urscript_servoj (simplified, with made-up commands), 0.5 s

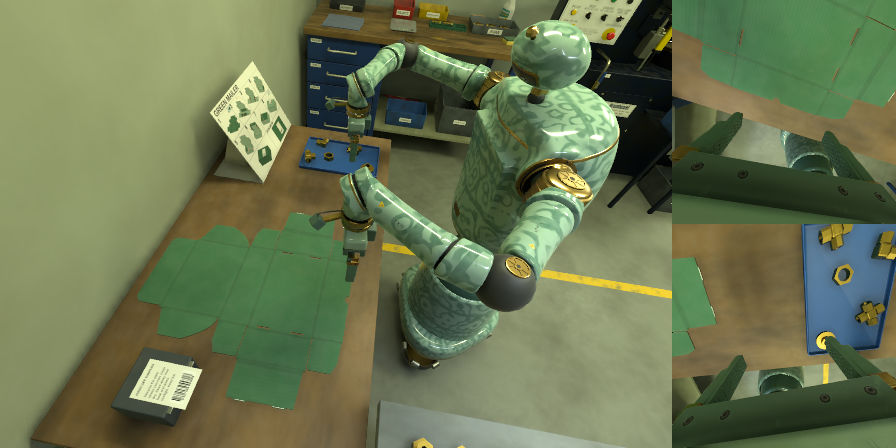R joints 109 32 -96 97 131 -107 98, 514 -136 972, 0 0 -100, 0 -100 0, 110. L joints 106 57 -91 99 132 -114 80, 513 314 976, 0 0 -100, 0 -100 0, 110. Torso joints 268. Base. Camera 569 791 1609, -2 -67 -74, -100 -5 7
right: servoj([1.9069, 0.5566, -1.6701, 1.6898, 2.2919, -1.8703, 1.7162])
right: rq_move(0)
left: servoj([1.8533, 0.9875, -1.5848, 1.7218, 2.2991, -1.9957, 1.3961])
left: rq_move(0)
set_torso([0.268])
set_base([0.000, 0.000, 0.0000])

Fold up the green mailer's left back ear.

right: servoj([1.9077, 0.5535, -1.6708, 1.6878, 2.2930, -1.8712, 1.7175])
left: servoj([1.8521, 0.9888, -1.5841, 1.7201, 2.2991, -1.9950, 1.3928])
set_base([0.036, 0.067, -0.0263])
